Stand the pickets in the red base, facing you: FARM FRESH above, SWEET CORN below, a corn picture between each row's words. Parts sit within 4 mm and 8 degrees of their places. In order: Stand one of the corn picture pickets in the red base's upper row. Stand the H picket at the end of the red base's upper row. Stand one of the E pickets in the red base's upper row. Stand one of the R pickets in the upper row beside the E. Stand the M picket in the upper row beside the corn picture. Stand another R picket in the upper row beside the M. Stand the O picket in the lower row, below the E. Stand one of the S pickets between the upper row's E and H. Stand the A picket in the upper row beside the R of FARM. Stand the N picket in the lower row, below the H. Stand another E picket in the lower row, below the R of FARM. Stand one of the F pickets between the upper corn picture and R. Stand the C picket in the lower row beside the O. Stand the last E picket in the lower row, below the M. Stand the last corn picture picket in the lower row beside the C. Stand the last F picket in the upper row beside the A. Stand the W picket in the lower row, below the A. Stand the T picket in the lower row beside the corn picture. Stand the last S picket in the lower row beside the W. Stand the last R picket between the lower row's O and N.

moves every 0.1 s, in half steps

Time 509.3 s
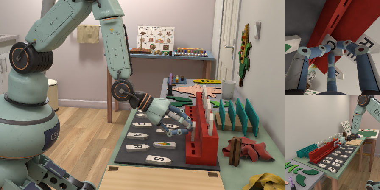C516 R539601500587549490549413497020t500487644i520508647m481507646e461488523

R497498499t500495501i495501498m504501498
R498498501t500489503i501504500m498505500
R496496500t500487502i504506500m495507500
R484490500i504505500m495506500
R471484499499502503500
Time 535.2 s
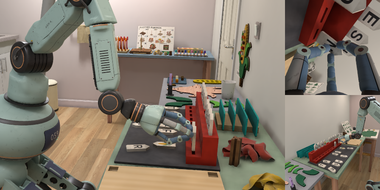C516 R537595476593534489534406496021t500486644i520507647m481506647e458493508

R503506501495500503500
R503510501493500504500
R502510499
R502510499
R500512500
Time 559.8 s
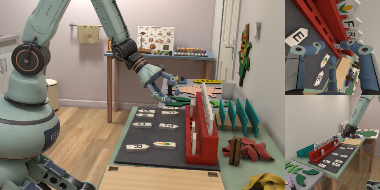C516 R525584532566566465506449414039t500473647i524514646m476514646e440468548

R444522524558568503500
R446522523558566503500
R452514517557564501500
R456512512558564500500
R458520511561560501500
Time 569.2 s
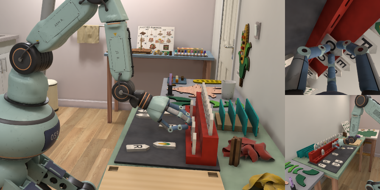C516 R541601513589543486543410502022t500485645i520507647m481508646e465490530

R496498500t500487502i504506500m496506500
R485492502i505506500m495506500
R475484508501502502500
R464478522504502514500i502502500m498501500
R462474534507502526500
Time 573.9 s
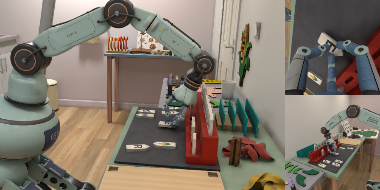C516 R530607540460591509589541480021t500486644i519507646m480508647e479507541

R503450512499496463500
R507452515498496445500
R508460516498496434500
R506470517496496430500
R506478517495498429500
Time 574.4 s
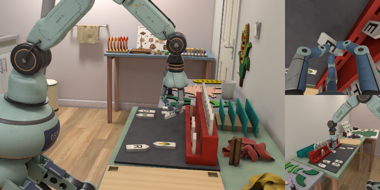C516 R533597544509599506598492484021t500486644i519507646m480508647e458481544

R509488515494500431500
R511498514493500434500
R511504514491500435500
R510504513491502438500
R510498513487502440500
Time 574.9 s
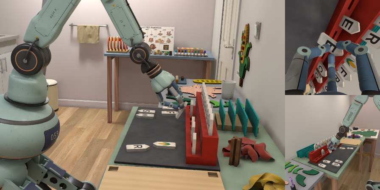C516 R537595548565576499575435486021t500486644i519507646m480508647e449474546

R512496512486502441500
R521498511484504446500
R529506510486504457500
R529512506491502473500
R524512502496500486500
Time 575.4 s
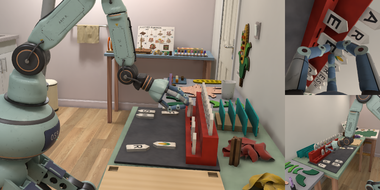C516 R543595550590542489542409495021t500486644i519507646m480508647e462484551

R513506499499500494500
hold
hold
hold
R503502501
R503506501501504502500
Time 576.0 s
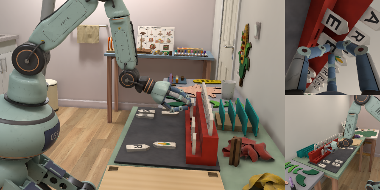C516 R545596550591540489540408495021t500486644i519507646m480508647e464487551

R502510503504506502500
R502510503503506501500
R501510502
R500510500
R499512498
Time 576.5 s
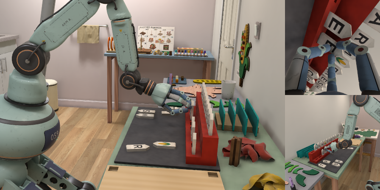C516 R545598550590541486540409492021t500486644i519507646m480508647e466489553

R501512497
R502512499
R500510500
R498508501
hold
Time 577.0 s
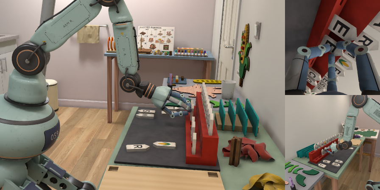C516 R545601550590541486540409493021t500486644i519507646m480508647e468491553

R500502500
R500502500501500502500
hold
R500500500500500500500
hold
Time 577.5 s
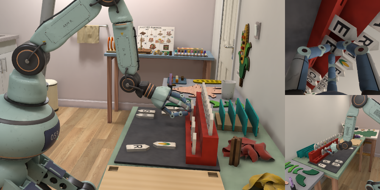C516 R545601550590541486540409492021t500486644i519507646m480509647e468491553

hold
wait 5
R498498501t500497501i494500498m506499497
Rt500491502i500504500m500503499
R496498500t500488502i504506500m496505500
R484492500498498501500t500490501i505506500m496505500
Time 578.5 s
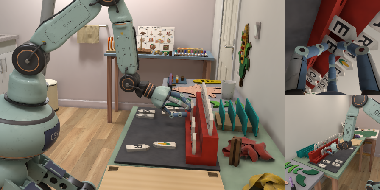C516 R545601550590541486540409492029t500478646i520510646m480511646e468490553

R472486496497496502500
R462478479480484505500
R456476461461468509500
R461482454446454511500
R469488453434446511500
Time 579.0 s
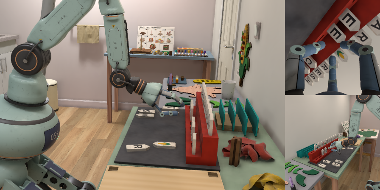C516 R535596544590544495544414525039t500473646i524514646m476514646e461483545

R475492450430444512500
R475494447432444511500
R476494444429444510500
R479496442429444510500
R479498442431444509500
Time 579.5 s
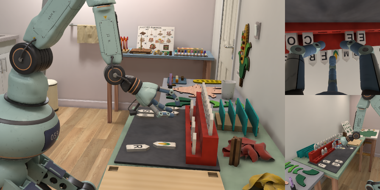C516 R528594530583555510518457589039t500473646i524514646m476514646e452477534

R478500441431442509500
R481500441431442509500
R482502443430442512500
R484504446432444511500
R485504448432442511500
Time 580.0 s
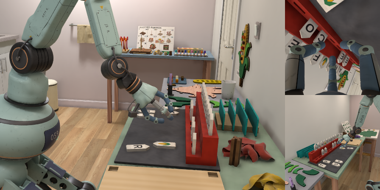C516 R523595514571570512466519592039t500473646i524514646m476514646e446474529

R487506454433440512500
R490508460436440513500
R492510463437438515500
R493512465439440515500
R494516471447446513500
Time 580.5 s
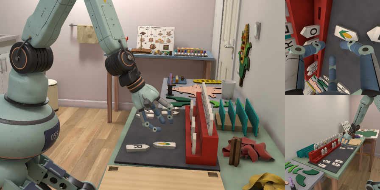C516 R519598502556583503422552534039t500473646i524514646m476514646e445473528

R496520477458458511500
R495522484475474508500
R499520494489490504500
R501512497
R500504500
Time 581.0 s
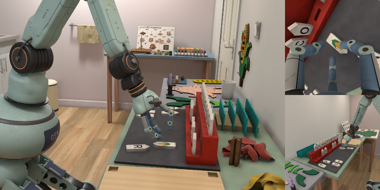C516 R518603499551586497414551504039t500473646i524514646m476514646e448475527

hold
hold
R500518500
R500534500
R500532500
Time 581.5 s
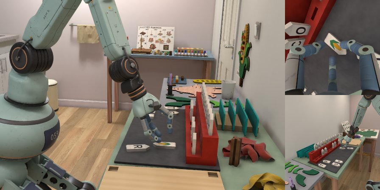C516 R518607499551586497414551505039t500473646i524514646m476514646e450477526

R498520501502500499500
R498512501
R500508500
hold
R500502500
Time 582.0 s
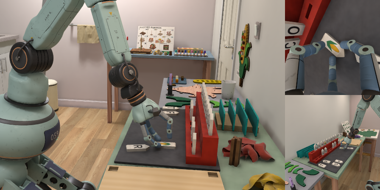C516 R518610499551586497414551505039t500473646i524514646m476514646e452479524

hold
hold
R497500499t500505500i495497500m505497500
Rt500511500i490494500m510494500
hold
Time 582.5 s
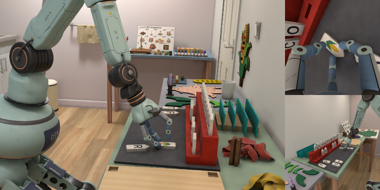C516 R518610499551586497414552505030t500478646i521512647m480512647e452479524

R498500501t500503499i496498498m505497498
Rt500503498i492497496m508496496
Ri491497496m509497496
hold
hold
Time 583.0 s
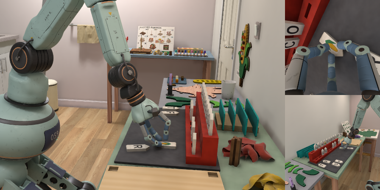C516 R517610499551586497414551505023t500484645i520508647m481508647e452479524

R501486502500502500500
R503472505503504498500
R507462515517518494500
R511460522532536490500
R512466523544552488500
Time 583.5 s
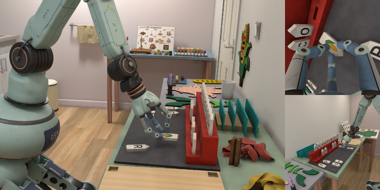C516 R519603502555584500419553524022t500484645i520508647m481508647e448475527

R513476522555562486500
R514482524559564486500
R515484526560562487500
R516484527561562489500
R518486526561562489500
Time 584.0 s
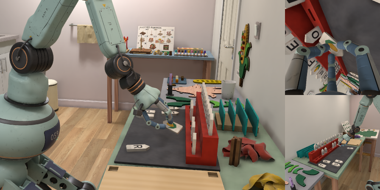C516 R523597509566574507459529587022t500484645i520508647m481508647e446474528

R519488528563562488500
R522490529564560490500
R522492529565558491500
R520492530567560490500
R519494528567560490500
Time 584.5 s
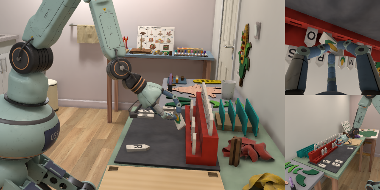C516 R529594516577563506516472595022t500484645i520508647m481507647e449475531

R519496528567558490500
R519498528567558490500
R518498526567558490500
R519498524566558489500
R521502520563556488500
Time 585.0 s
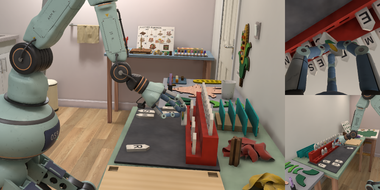C516 R535593523584554497551424540022t500484645i520508647m481507647e453477535

R527506514554548489500
R530506508542538489500
R525508503525524492500
R520508502511510496500
R512506500503504498500
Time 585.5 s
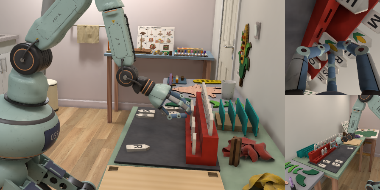C516 R541595525586550489550413497022t500484645i520508647m481507647e458482538

hold
hold
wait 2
R500502500
R500506500500498500500
R500510500501498502500
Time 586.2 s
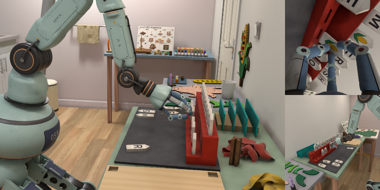C516 R542596525586550489550413496022t500484645i520508647m481507647e459482538

R500510500
R500510500
R500512500
R500512500
R500510500
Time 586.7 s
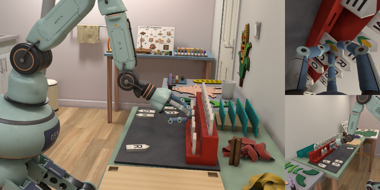C516 R542599525586550489550414496022t500484645i520508647m481507647e461484537

R500510500
R500512500
hold
hold
hold
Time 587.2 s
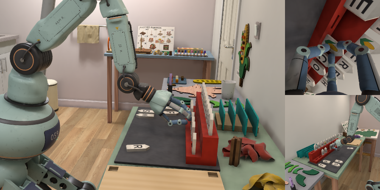C516 R542601525586550489550414496022t500484645i520508647m481508647e463486537

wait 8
Rt500499500i493499497m507499497
R498500501t500494501i497502498m502502498
R497498499t500490502i502505500m497505500
R496496500t500490502i504505500m495506500
R488492503i505505501m495505501
